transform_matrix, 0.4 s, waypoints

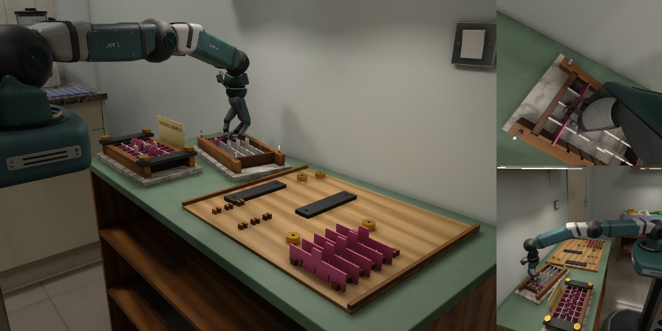R 675 268 884, -57 21 -79, 74 -28 -61, 0, tips 39 54 117, 20 42 118, 5 40 110. Base. Camera -95 -826 1254, 58 74 -33, 78 -62 -1
matrix: 0.347 0.741 -0.574 0.675 0.938 -0.280 0.205 0.268 -0.009 -0.610 -0.793 0.884; gripper: 0.000; thumb: 0.039 0.054 0.117; index: 0.020 0.042 0.118; middle: 0.005 0.040 0.110
base: 0.000 0.000 0.000

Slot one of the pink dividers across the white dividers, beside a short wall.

matrix: 0.348 0.738 -0.577 0.674 0.937 -0.282 0.205 0.267 -0.012 -0.613 -0.790 0.883; thumb: 0.046 0.046 0.120
